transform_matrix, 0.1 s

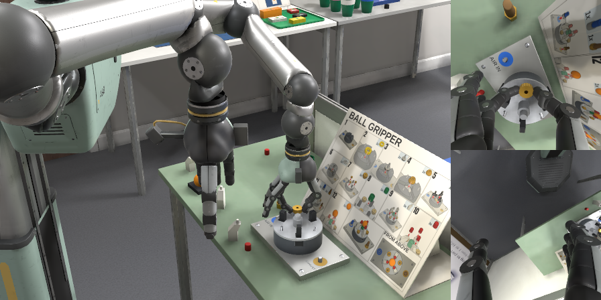R 361 -303 395, 0 0 -100, 0 100 0, 126, tips 0 -75 145, 23 74 147, 0 74 147, -23 74 147. L 524 150 83, 1 0 -100, 100 -1 1, 19, tips 0 20 145, 23 -78 145, 0 -17 146, -23 -79 144. Base. Camera 440 -1092 897, -6 88 -46, 100 5 -4
right matrix: -1.000 0.001 -0.002 0.361 0.001 1.000 0.001 -0.303 0.002 0.001 -1.000 0.395; gripper: 0.126; thumb: 0.000 -0.075 0.145; index: 0.023 0.074 0.147; middle: 0.000 0.074 0.147; ring: -0.023 0.074 0.147
left matrix: 0.013 1.000 0.005 0.524 1.000 -0.013 0.001 0.150 0.001 0.005 -1.000 0.083; gripper: 0.019; thumb: 0.000 0.020 0.145; index: 0.023 -0.078 0.145; middle: 0.000 -0.017 0.146; ring: -0.023 -0.079 0.144
base: 0.000 0.000 0.000

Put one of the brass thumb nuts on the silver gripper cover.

right matrix: -1.000 0.000 -0.002 0.361 0.000 1.000 0.002 -0.303 0.002 0.002 -1.000 0.395
left matrix: 0.013 1.000 0.005 0.523 1.000 -0.013 0.002 0.150 0.002 0.005 -1.000 0.084; gripper: 0.024; thumb: 0.000 0.022 0.145; index: 0.023 -0.079 0.145; middle: 0.000 -0.019 0.147; ring: -0.023 -0.078 0.145
